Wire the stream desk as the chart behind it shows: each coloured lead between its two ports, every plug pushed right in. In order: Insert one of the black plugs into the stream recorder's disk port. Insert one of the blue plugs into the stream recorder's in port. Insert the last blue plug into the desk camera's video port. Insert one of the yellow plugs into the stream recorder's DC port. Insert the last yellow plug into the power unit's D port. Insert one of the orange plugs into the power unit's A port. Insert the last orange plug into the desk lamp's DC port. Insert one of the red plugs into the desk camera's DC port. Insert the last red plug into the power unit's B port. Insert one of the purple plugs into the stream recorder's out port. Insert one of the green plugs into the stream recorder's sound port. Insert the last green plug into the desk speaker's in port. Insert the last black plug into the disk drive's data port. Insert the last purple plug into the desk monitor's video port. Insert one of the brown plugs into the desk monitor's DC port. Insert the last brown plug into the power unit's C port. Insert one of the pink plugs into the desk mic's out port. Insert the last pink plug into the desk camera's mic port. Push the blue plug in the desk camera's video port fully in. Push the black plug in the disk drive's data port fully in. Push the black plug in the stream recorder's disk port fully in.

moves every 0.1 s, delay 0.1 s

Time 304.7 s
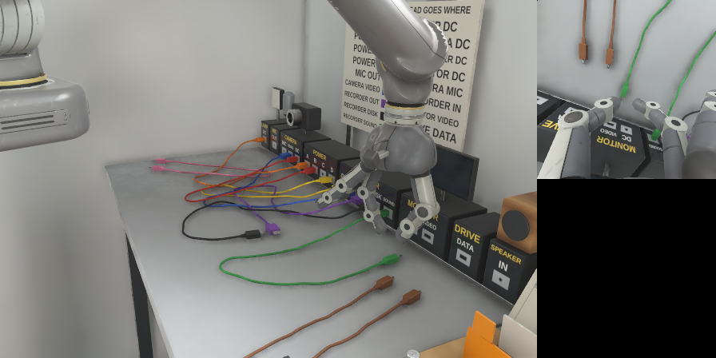C520 R551584427499600501429499570020t500478676i530625657m500521678r470625657e477456401

R497517496500503500500e504510495
R497520496500503500500e504511497
R498519498500502500500
R499516499
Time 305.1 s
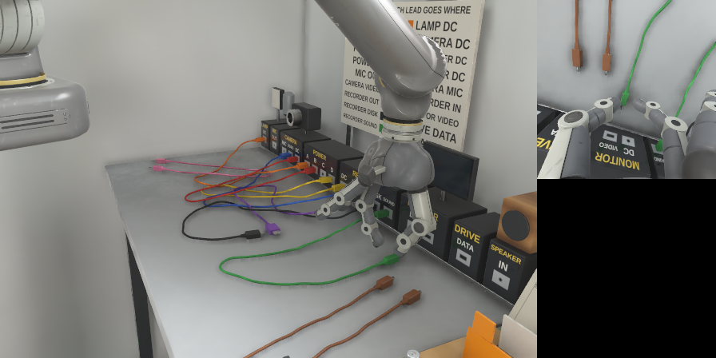C520 R550592425498600501432498573020t500478676i530625657m500521678r470625657e479462399

R500511499
R499507500
Rt500499500
hold
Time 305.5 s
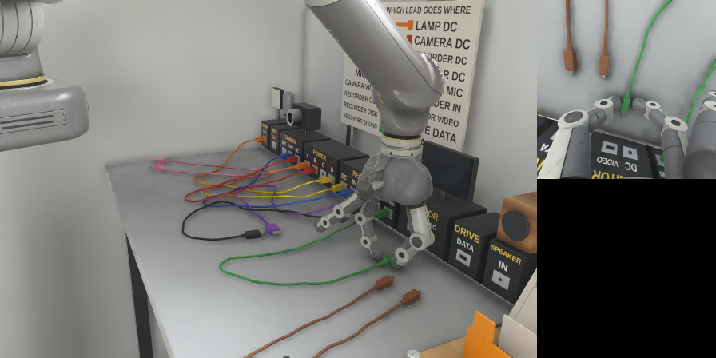C520 R550596425499600501432498574019t500478676i530625657m500521678r470625657e480463399

Rt500504500m500494500
hold
hold
Rt500504500m500494499
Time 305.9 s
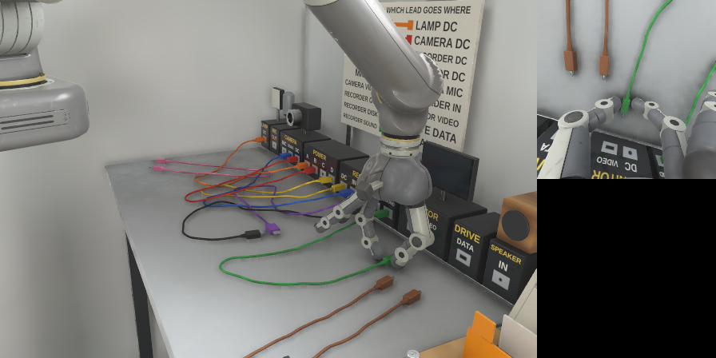C520 R550596425499600501432499574013t500480676i530625657m500516678r470625657e480463399

Rt500504500m500494499
Rt500504500m500498500
Rt500504498i500499501m500494497r500498501
Rt500509496i500495504m500486493r500495505
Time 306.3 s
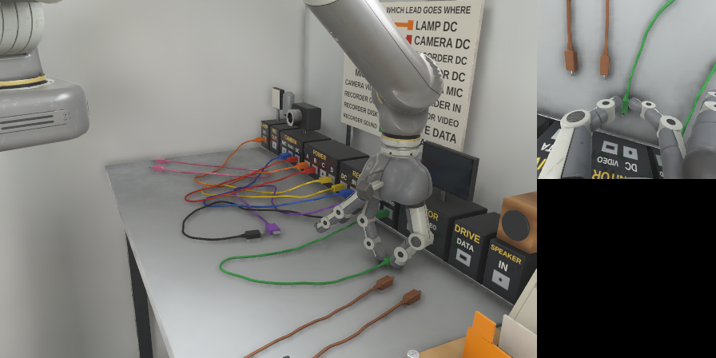C520 R550595425499600501432499574009t500481676i530625657m500514679r470625657e480463399

Rt500513494i500491507m500480490r500493506
Ri500492507r500492506
R499503501i500492506m500482492r500492506
R499502501i500492506r500492506
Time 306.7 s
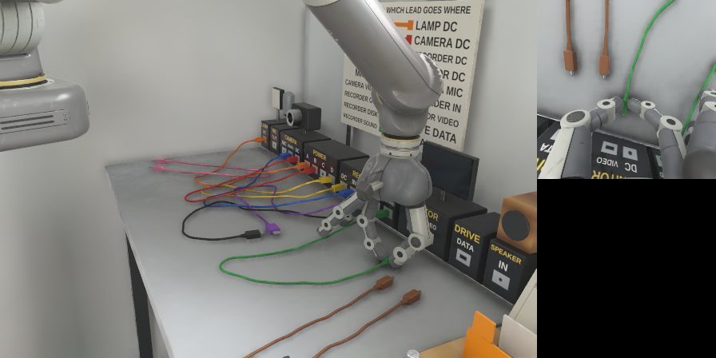C520 R550596425499600501432499573006t500483675i530617664m500512677r470616664e480463399

R499500501i500492506r500492505
R499496501i500492505r500492505
R499491501i500493504r500492505
R499485500i500497502r500492505
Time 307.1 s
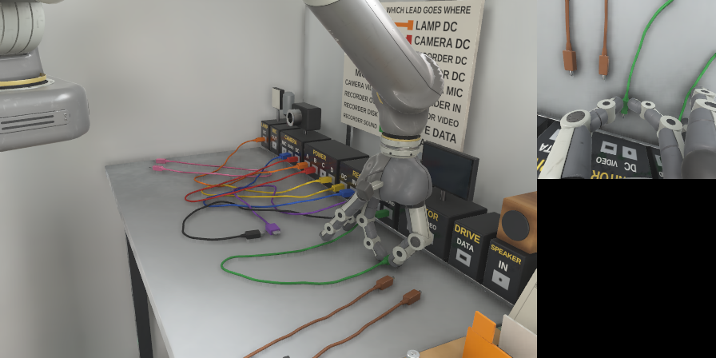C520 R550595425499600501432498573006t500483675i530607671m500512677r470607670e479462399

R500480499i500496502r500492505
R500477493500501500500i500495502r500493503
R498477483500502500500i500497501r500496502
R496479473500502500500i500497502r500497501
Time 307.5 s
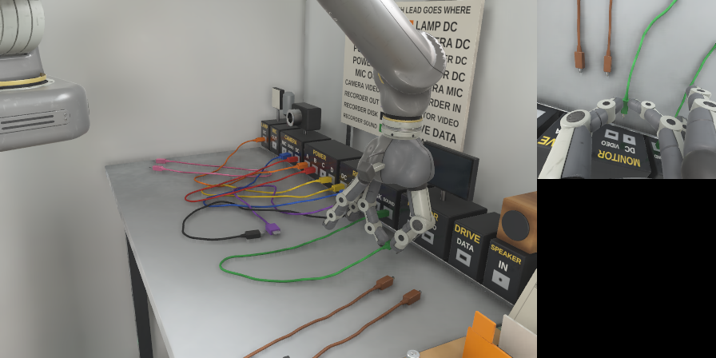C520 R550586423499600501433499574006t500483675i530601674m500512677r470598675e475455398

R495484466500502501500i500495502r500497501
R495487462500503501500
R495487459500503500500i500498501
R495487457500503500500i500498501
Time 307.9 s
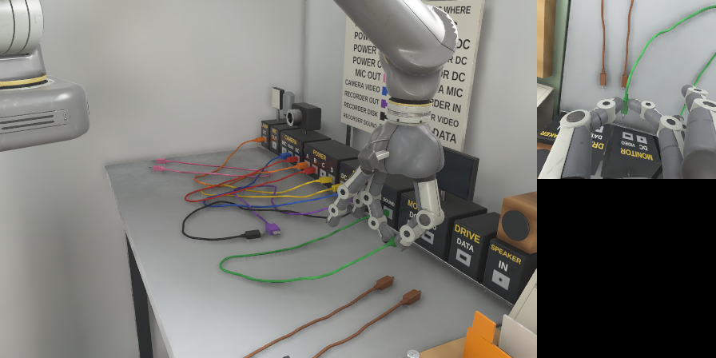C520 R548578407499600501436498577006t500483675i530596676m500512677r470595676e469451391

R495487456500504500500e485497479
R499488455500505500500
R504490454500505500500
R515499469500506499500
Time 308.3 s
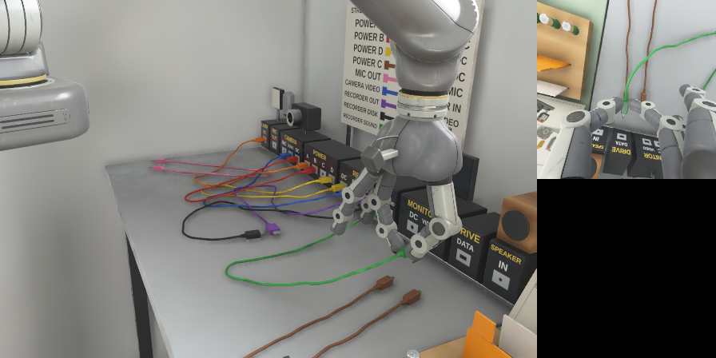C520 R546573390499600501440498580006t500483675i530595676m500512677r470595676e464451384

R529512497500506499500
R536519516499505500500
R536520522498505499500
R531518519499504499500
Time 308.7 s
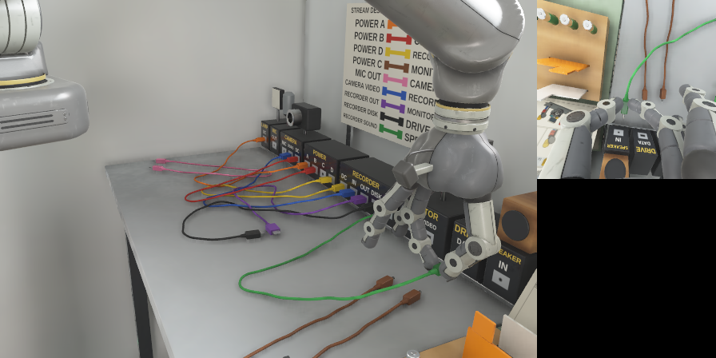C520 R557577385500600502447498585006t500483675i530595676m500512677r470595676e471460385

R527517516499503499500
R523517513499502499500
R518516510
R512512506
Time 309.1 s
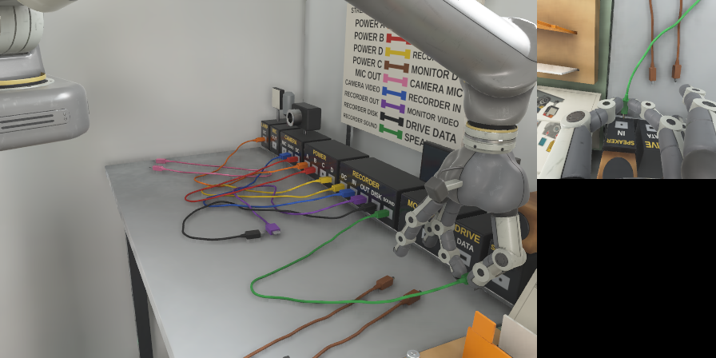C520 R571586393500600501452499588006t500483675i530595676m500512677r470595676e482475394

R508507503
R504503502500500499500
R501501501
R500500500500500499500
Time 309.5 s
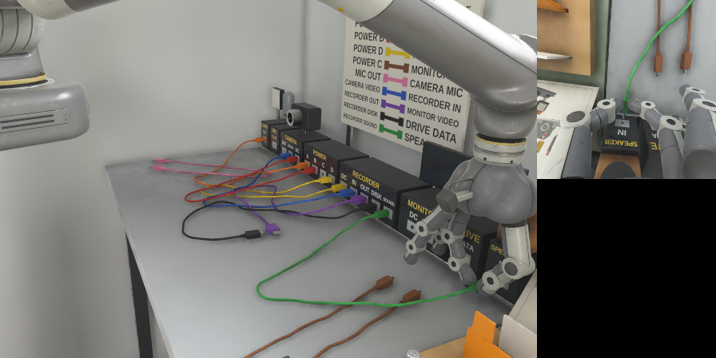C520 R574589394500600501452500588006t500483675i530595676m500512677r470595676e483478396

hold
hold
R502499501500501499500
R505499502
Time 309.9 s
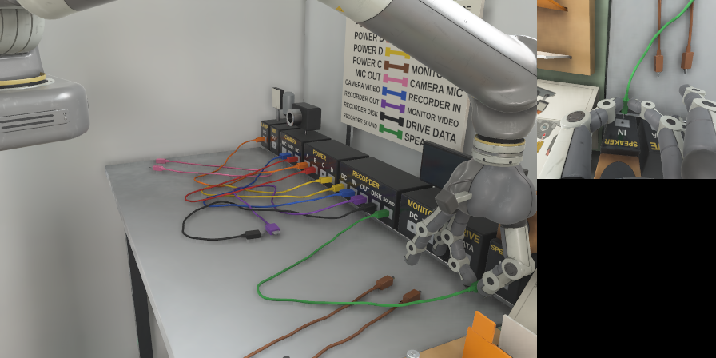C520 R574589394501600501452500588006t500483675i530595676m500512677r470595676e483478395

R506500503
R506501503501500499500
R506500503
R506499503
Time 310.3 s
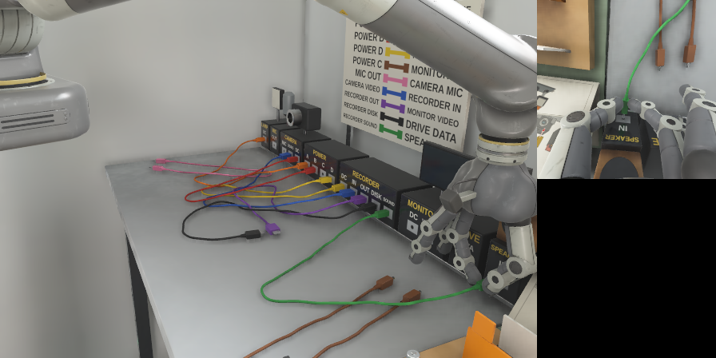C520 R577589395503600501453500588006t500483675i530595676m500512677r470595676e484480397

R505500503
R505500503
hold
hold
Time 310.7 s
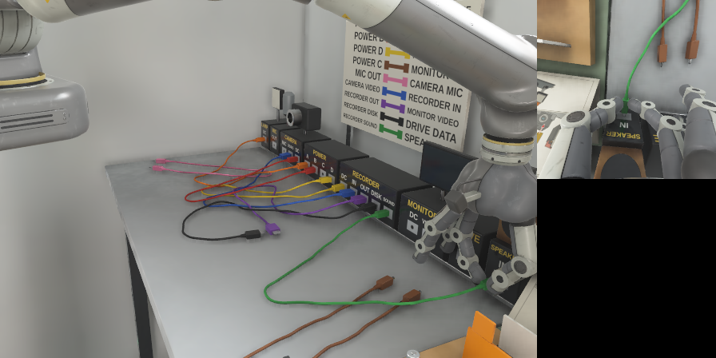C520 R578589395503600502452500588006t500483675i530595676m500512677r470595676e485481397

hold
R501499502t500515494m500475488
R500499501t500512495m500480491
Rt500504499m500493498
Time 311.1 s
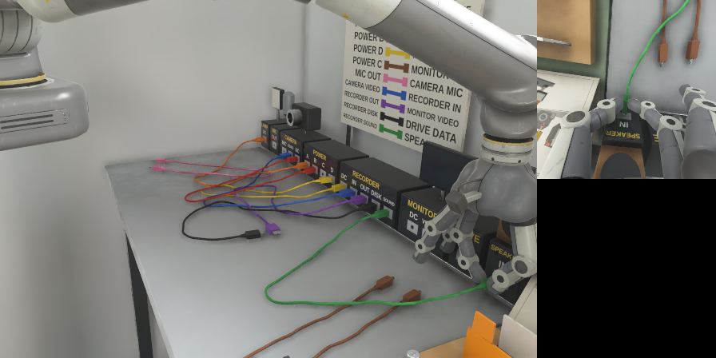C520 R578589395503600502451500587006t500483675i530595676m500511677r470595676e485481397

Rt500499500m500501500
Rt500498500m500503500
Rr500501500
hold
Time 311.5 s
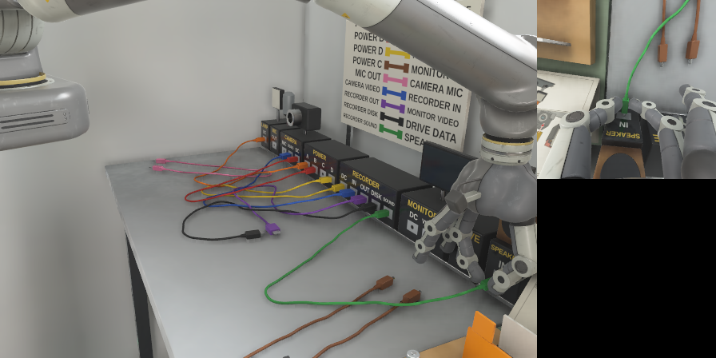C520 R578589395503600502451500587011t500481675i530595676m500514677r470595676e485481397

R500500501500502500500
R498501500502503496500
R496503499504503491500t500501500
R493504497506503488500e479483467
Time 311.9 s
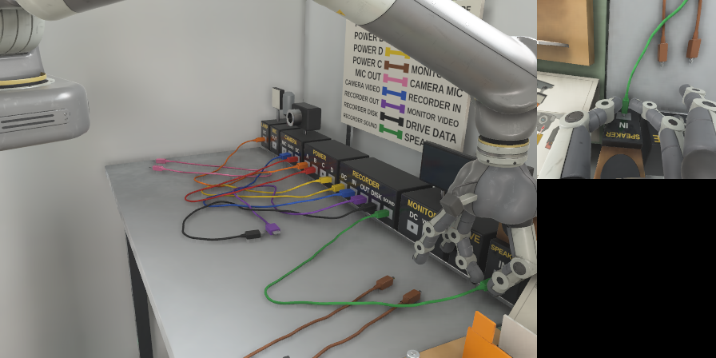C520 R577589395510599505453500588011t500480675i530595676m500515677r470596676e481477392

R492503497507503486500
R492503497507502487500t500501500
R493502498506501489500t500502500
R496502498504501493500t500501500
